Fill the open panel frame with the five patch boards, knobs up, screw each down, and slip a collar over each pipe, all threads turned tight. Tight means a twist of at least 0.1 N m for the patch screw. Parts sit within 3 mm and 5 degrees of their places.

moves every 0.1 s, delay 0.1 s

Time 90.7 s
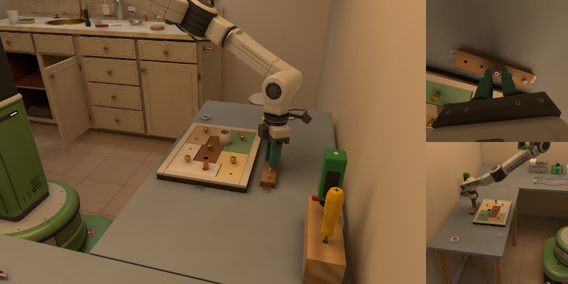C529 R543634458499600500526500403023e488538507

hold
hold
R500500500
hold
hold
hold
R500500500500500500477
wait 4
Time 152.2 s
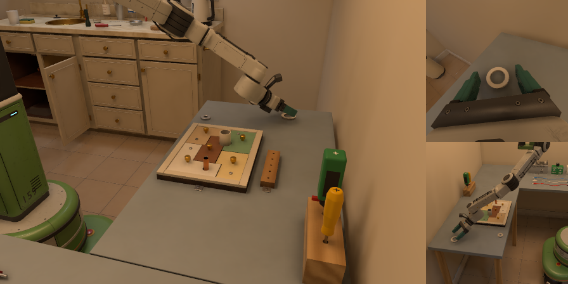C529 R576633555577553536542500409077e470543531

R508512504
R506510504
R503506502
hold
hold
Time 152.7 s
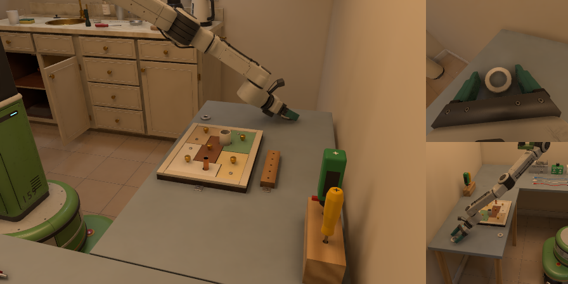C529 R578637557577553536542500409077e475547522

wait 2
R499499500500500500460
R500500500500500500460
R500500500500500500460
hold
R499499500500500500460
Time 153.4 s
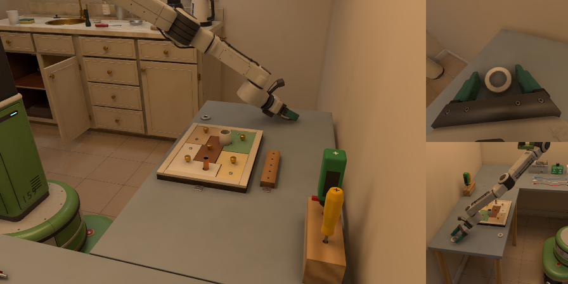C529 R578637556577553536542500409071e475547522

R500499500500500500460
R500500500500500500460
R500500500500500500490
R500500500500500500490
R500499500500500500490
hold
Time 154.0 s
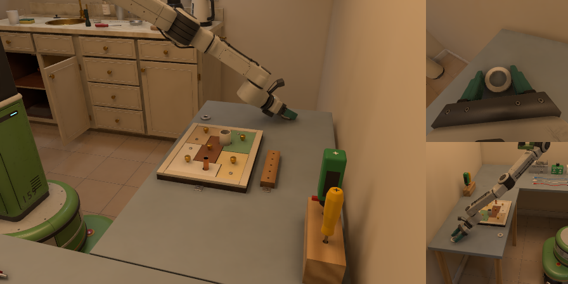C529 R578637557577553536542500409058e475547522

hold
hold
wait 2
R500493500
R500483500
R499467500
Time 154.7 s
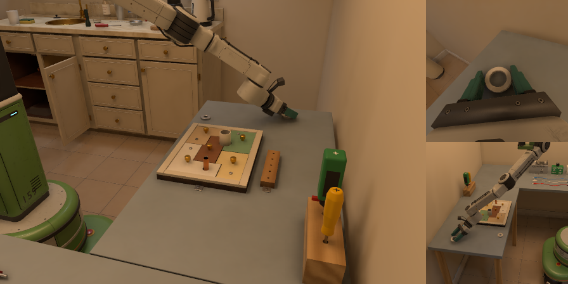C529 R578634557577553536542500409058e473544527

R496457496
R484462486
R474472476
R466482467
R459492460
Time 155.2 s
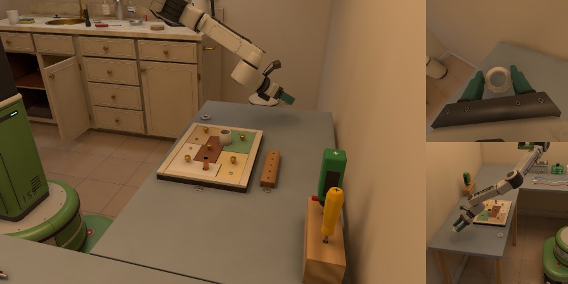C529 R570617549577553536542500409058e464533543

R455498455500500500500
R454500454
R453500454
R452500454
R452500455
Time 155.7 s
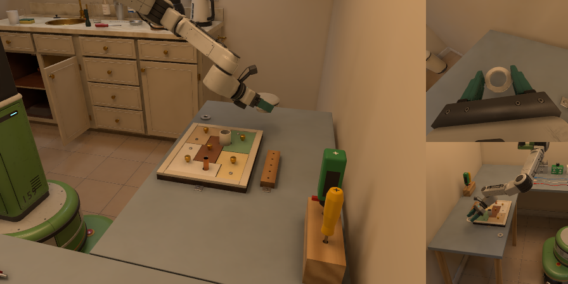C529 R545616525577553535542500409058e451536551

R453500455
R453499454
R453498454
R457499459
R464502466
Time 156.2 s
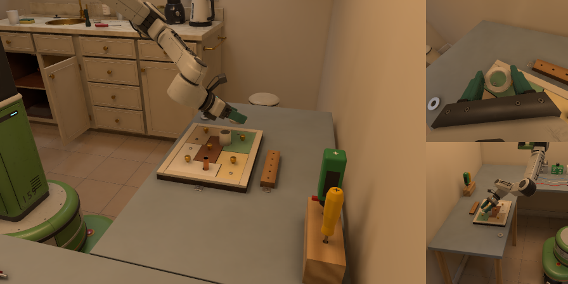C529 R518616499577553535542500409058e444547548

R475506476
R488509488
R497507497
R500504500
R500501500
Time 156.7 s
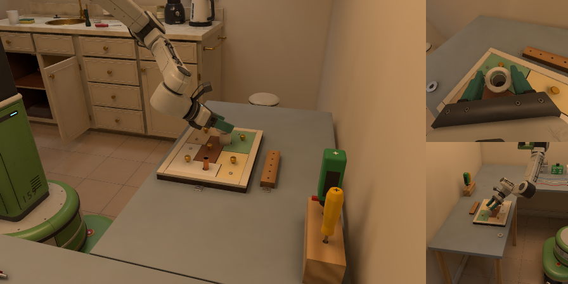C529 R511619492577553536542500409058e443552545

hold
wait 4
R501501500
R501504500
R500506500
R500508500
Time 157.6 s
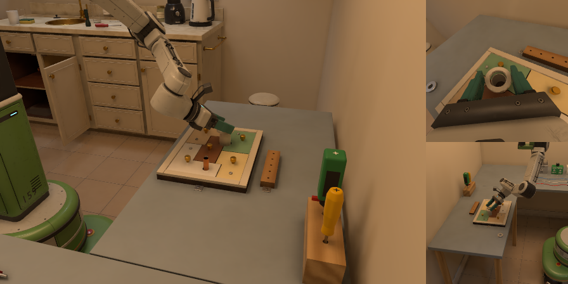C529 R511620492577553536542500409058e444552545

R500514500
R500519499e497510494
R499519499
R499516500
R500511500
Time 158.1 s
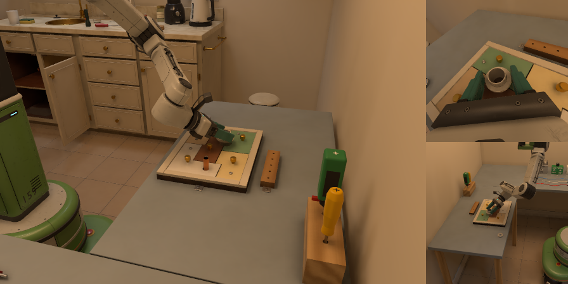C529 R511628492577553536542500409058e443556542

R500507500
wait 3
R500500500500500500513
R500499500
hold
hold
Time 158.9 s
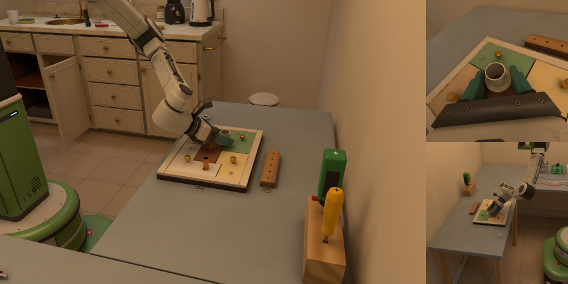C529 R511631492577553536542500409058e443557541

hold
hold
hold
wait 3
R498493499500500500489
R496483499
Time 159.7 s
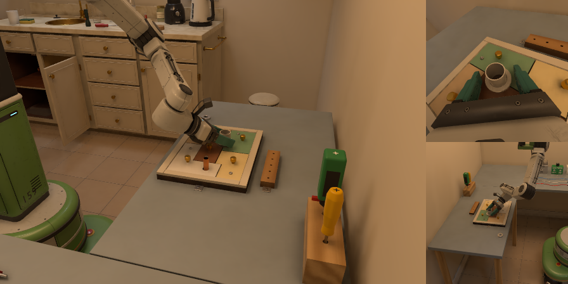C529 R511631492577553536542500409071e443557541

R494469499
R490459503500499501500e495484515
R485464523500497501500e485477524
R480477544499494502500e475471531
R479491557498492503500e468468531
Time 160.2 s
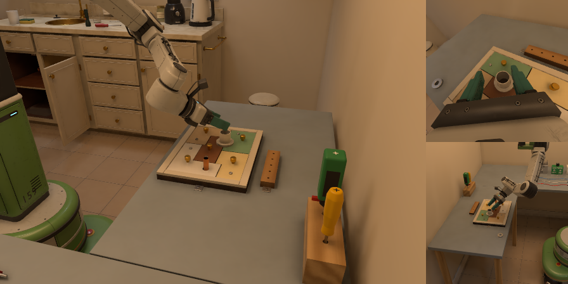C529 R506615495576554537544500410060e440550548

R480501562498492503500e465469527
R480506564498492503500e465469524
R480507563498492503500e467470520
R480506563498492503500e469470516
R481509561498492503500e473473512
